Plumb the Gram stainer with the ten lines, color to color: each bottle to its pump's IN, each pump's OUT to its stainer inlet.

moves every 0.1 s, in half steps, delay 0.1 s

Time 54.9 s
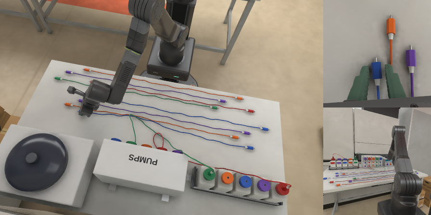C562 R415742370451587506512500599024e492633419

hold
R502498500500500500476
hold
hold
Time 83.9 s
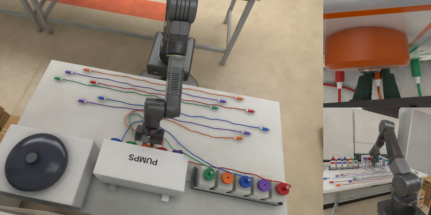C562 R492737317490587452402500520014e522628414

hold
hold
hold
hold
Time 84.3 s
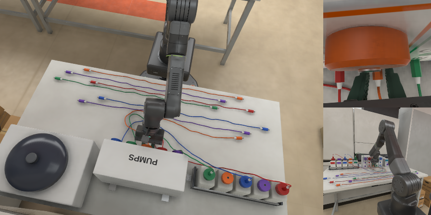C562 R492737317490587451402500520024e522628414

R502490508
R503478514500498500500
R506456527500490500500
R511438539500482500500
R523424548500472500500
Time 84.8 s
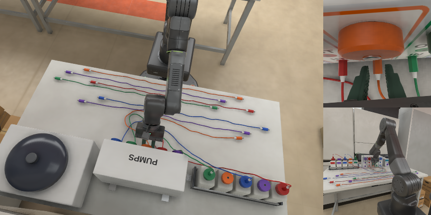C562 R493732320491587451401500517024e522625419

R538424551500462500500
R563440543500454500500
R587460532500452500500
R609482518500450500500
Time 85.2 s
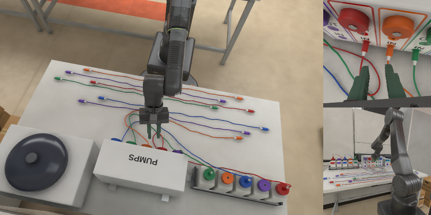C562 R504716331507587450401499485024e525616437

R626498513502450498500
R631504509502450498500
R633504509500450500500
R631504509500450500500
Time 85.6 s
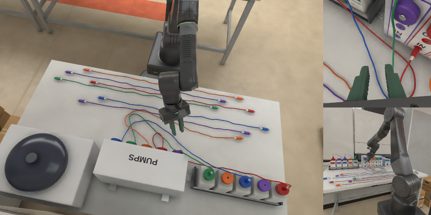C562 R531715333525587457413500450024e530616437

R632506511502450498500
R629512510500450498500
R627520510500452500500
R623532511500452500500
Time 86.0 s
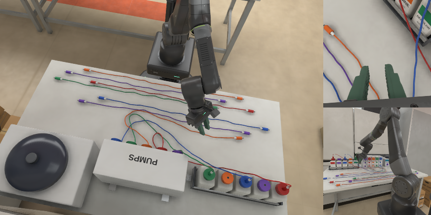C562 R560717335539587469438499422024e537618433

R618542512502450498500
R605542511500454498500
R589538511500462498500
R563528508500474500500
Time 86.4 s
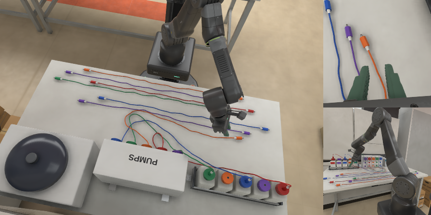C562 R584726337547587484469500405024e546624423

R538518504500484500500
R517506502500492498500
hold
hold
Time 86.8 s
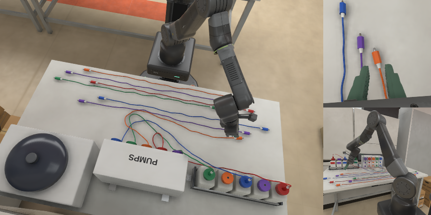C562 R592729338549587490480500402024e549626421

hold
hold
R497498503
hold
hold
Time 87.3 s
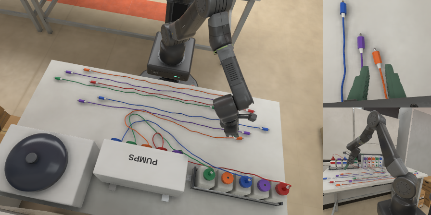C562 R592729338549587490479500402024e549626421

hold
R504508501500494500500
R512522499500486500500
R520536496500480500500
R523542495500476500500
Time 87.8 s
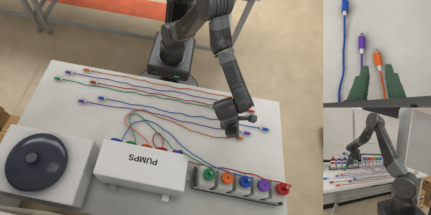C562 R594734337550587494488500401024e551629416

R522540497500482500500
R518530500498492500500
R513518501
R507510503500500500500
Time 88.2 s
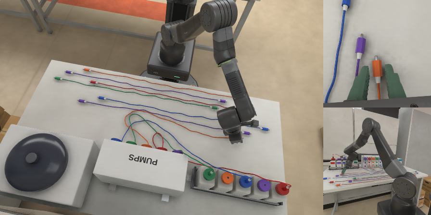C562 R598741337550587498497500400024e554634412

R500504502
hold
R498498502500500500476
hold
hold
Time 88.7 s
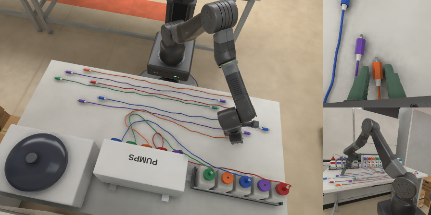C562 R599742337550587499497500400024e555635411

hold
hold
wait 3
R498488502
R498476500
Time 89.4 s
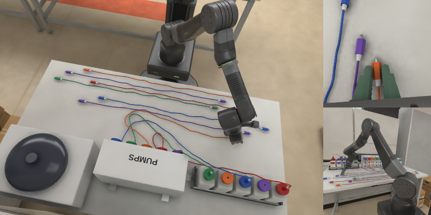C562 R599742337550587499497500400014e554634411

R496458499499498504500
R491446496500492510500
R486440491499484523500
R478438483498478535500
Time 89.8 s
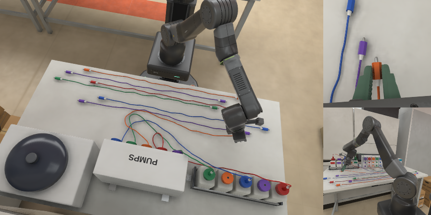C562 R597731335542591501503500400014e554632414

R470440474495470548500
R462442468492464555500
R461442466486462556500
R459442462482462557500
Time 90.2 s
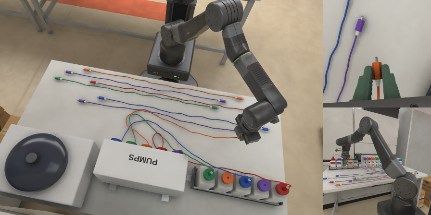C562 R590718328504600501529500404014e561635413

R460442460478462556500
R461444455474462555500
R460446452469460554500
R457452446466460551500
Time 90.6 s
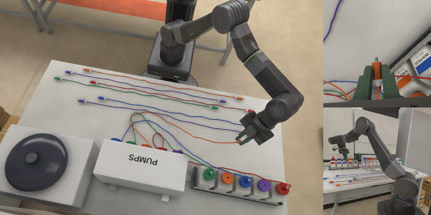C562 R581706318466591478555500416014e566636415

R458456440462462548500
R459460436459462544500
R463466435460464540500
R465474436464468533500
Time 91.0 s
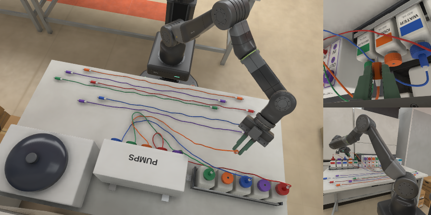C562 R574698306451569447573500432014e566634417

R474492438472474523500
R479506443480482513500
R485514450489490507500
R487516460
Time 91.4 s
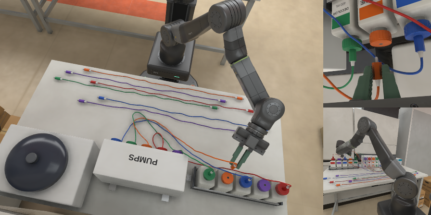C562 R568697292452550428583501444014e562635413

R492514473
R495508485
R497502495
hold
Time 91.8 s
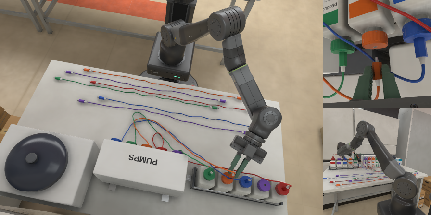C562 R567699286452549427584501445014e562640408

hold
R498508502
R499518504500502500500
R497522503
R498520502
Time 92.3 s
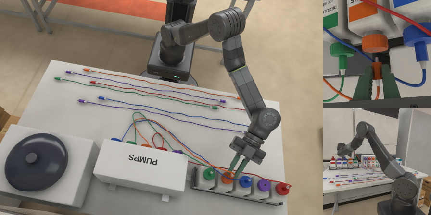C562 R567702287451549428583501444014e563641407

R498518502
R499518504
R498526502
R498530502
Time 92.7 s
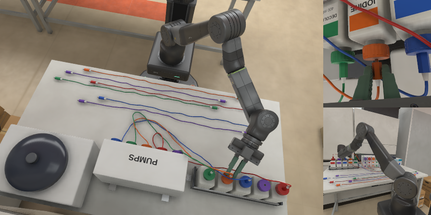C562 R567705287451548427583500444014e563641406

R498528502
hold
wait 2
R498510502502500498500
R498500502500500500510
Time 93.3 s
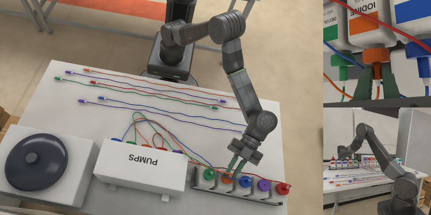C562 R567706287451547427583500444014e563642406

R498498502
hold
hold
hold
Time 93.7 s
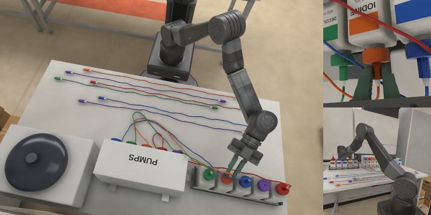C562 R567706287451547427583501444024e563642406

hold
R498496502
hold
hold
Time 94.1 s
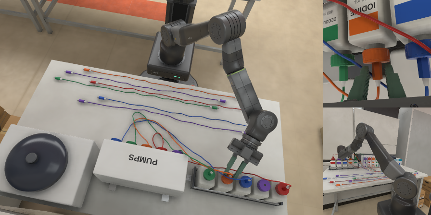C562 R567706287451547427583500444024e563642406

hold
R502494510
R509488521
R517478537502504498500
R519474555507512494500
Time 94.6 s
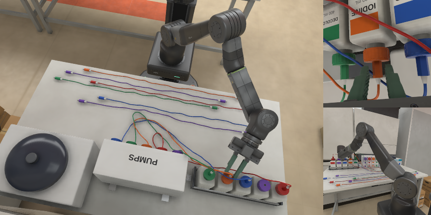C562 R568705288451547427583500444024e563641407

R517476576514522489500
R511480594519534483500
R497484603525546476500
R483492606527554467500
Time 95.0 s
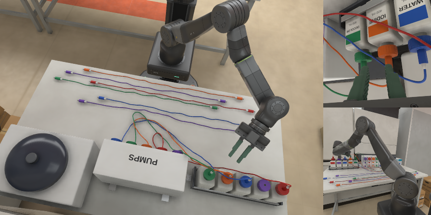C562 R572700304444557440573500432024e566635415

R461500599527556463500
R442508589524558460500
R425512576517560457500
R415514570513560456500
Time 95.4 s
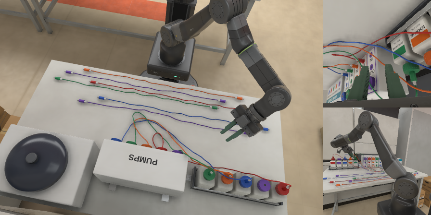C562 R562701327448583480535499406024e558628421

R410514565508558455500
R412512563504558456500
R415512558499560457500
R413512552496562462500
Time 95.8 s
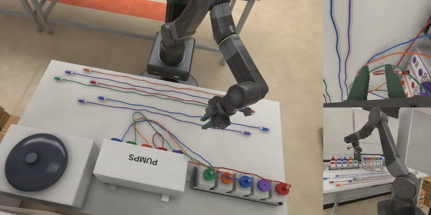C562 R543704341475597502490499400024e543621428

R412510545491564471500
R410510539491568477500
R411512534490570484500
R408512529491570488500
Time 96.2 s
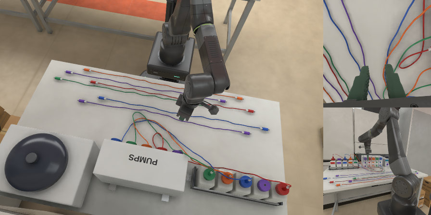C562 R524707350498600502443500418024e531616436

R408510527490572492500
R406510527488572494500
R408512527487572495500
R406512527487572495500
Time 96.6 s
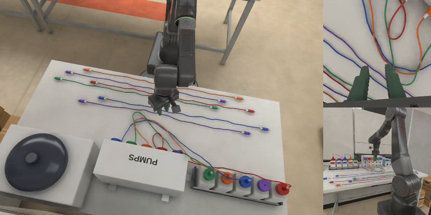C562 R504710355504600493408500460024e525614442

R404510528485572499500
R403510526486572501500
R404510528486570503500
R402512528487570505500
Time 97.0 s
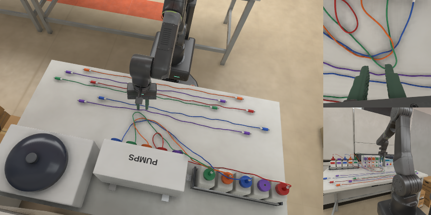C562 R482713361498598481401500514024e520613447

R402510528487572507500
R402510528487572507500
R402514530488572509500
R401516533491572512500
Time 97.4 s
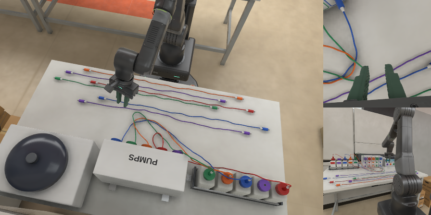C562 R460715367482596477423501564024e516614447

R405520534493572514500
R408526535493572516500
R410534537495572515500
R414538538497570515500
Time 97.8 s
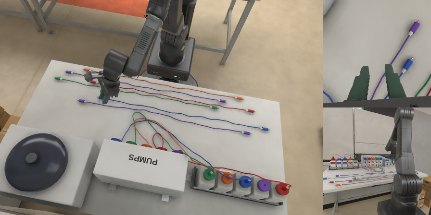C562 R439721375462592487468500595024e509617440

R422534536499564515500
R435530531501556514500
R454522523500540510500
R473512514499524506500
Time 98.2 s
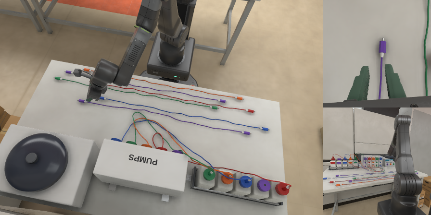C562 R423728382452588506513500599024e500622432

R490504509501512504500
R499500504
hold
hold
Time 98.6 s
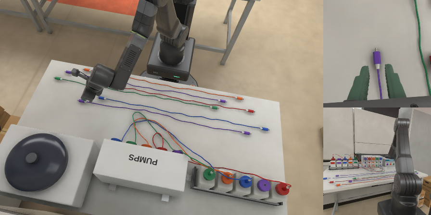C562 R420729384451587511521500598024e499623430

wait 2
R504498501
hold
R504498501
hold
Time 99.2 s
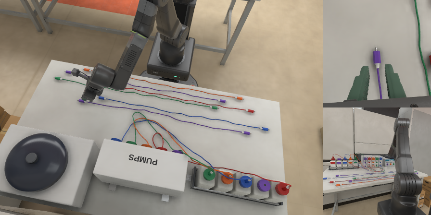C562 R421729383451587510521500598024e499623430

hold
R496508501
R488520503
R480534504500498500500
R475544508
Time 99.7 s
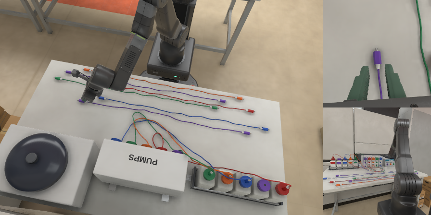C562 R419732383451587510521500598024e497625428

R475542508500498500500
R481534506
R489520505
R495510503
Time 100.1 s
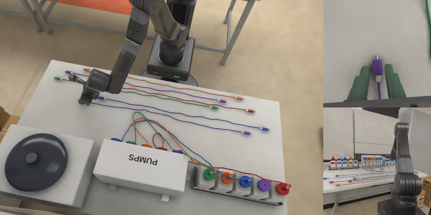C562 R414741384451587510520500598024e492628425

hold
R502500502
R502500502500500500476
hold
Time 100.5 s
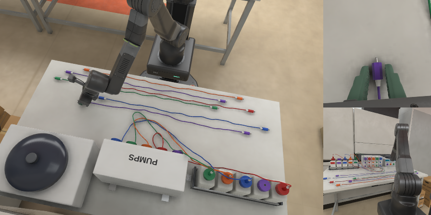C562 R414742385451587510520500598024e491629425

hold
hold
hold
hold
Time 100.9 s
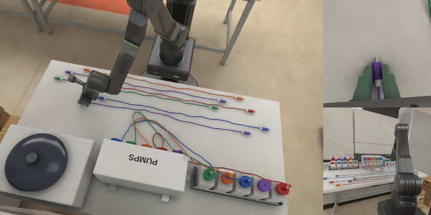C562 R413742385451587510520500598014e491629425

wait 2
R502486502
R504474499
R509454496500496500500
R521438491500492500500
R539426481500484502500
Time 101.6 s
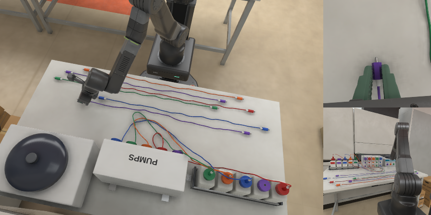C562 R415735384451587509517500598014e495625429

R558420468500476502500
R577422458500470500500
R587428452500466500500
R597442449500464500500
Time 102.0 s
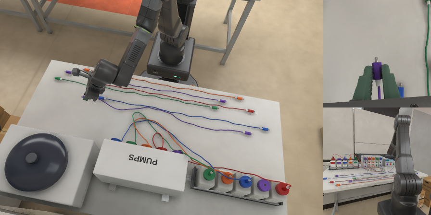C562 R428719376450586499498500600014e508618437

R603458446500464500500
R606476441498462500500
R611492440498462498500
R613502439500464498500
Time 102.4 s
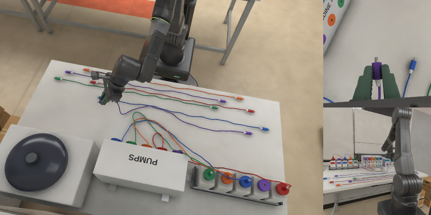C562 R451711364451586485470500595014e518615442

R615504437500464500500
R615506437500462500500
R615506439498462500500
R615506439498462498500
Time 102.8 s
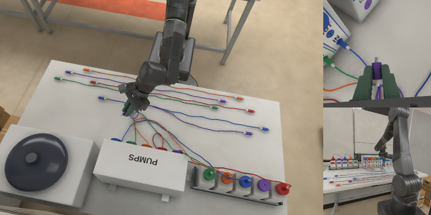C562 R476712350457586472445499583014e525615441

R617506439500462498500
R615506439500462498500
R615506439498462500500
R610510442498464500500
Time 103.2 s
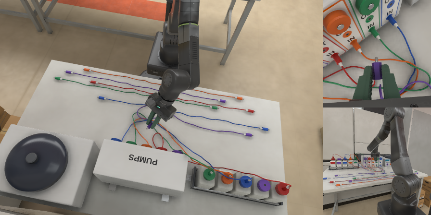C562 R499713338465586462426500567014e530616438

R600518445500464498500
R577536452500462498500
R553554461498462498500
R526570470498466498500
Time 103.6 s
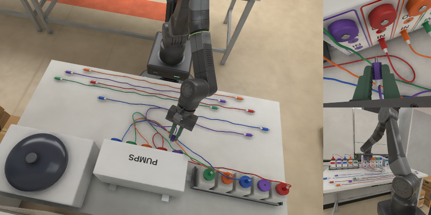C562 R522719325479585453409500541014e536620429

R507576476500472500500
R497564478500480500500
R496546480498486500500
R495526487498492500500
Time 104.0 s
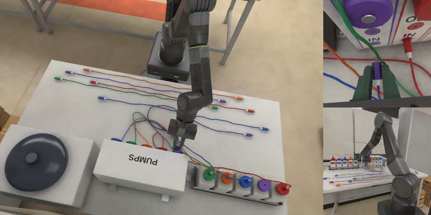C562 R524734319488585449403500523014e536626418

R496512493
R497504497
hold
hold
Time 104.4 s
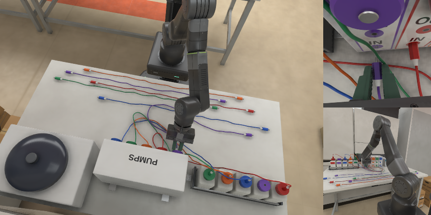C562 R523737317489585448402500520014e536627416

hold
R500498502
hold
R498498502
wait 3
R496498493502500500500
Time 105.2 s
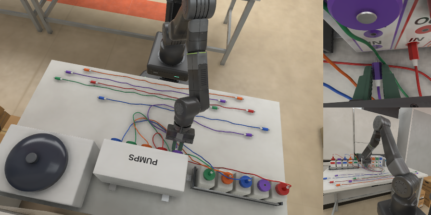C562 R523737317489585448402500520014e536627417

R494498483
R495500479
R496500482
R496498482
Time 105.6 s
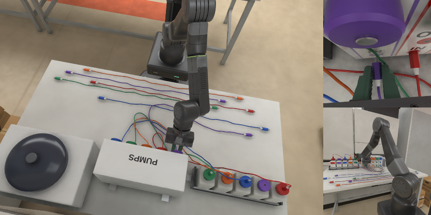C562 R522737313489586449402500520014e535628414

R496496482
R495496477
R495498477
R495498477
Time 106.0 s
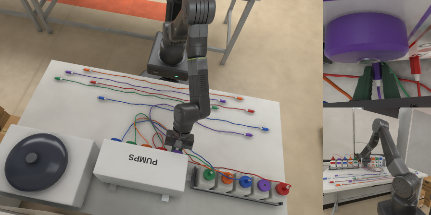C562 R522737311490587451402500520014e535630412

hold
hold
R499498494498500498500
R500498500500500500510
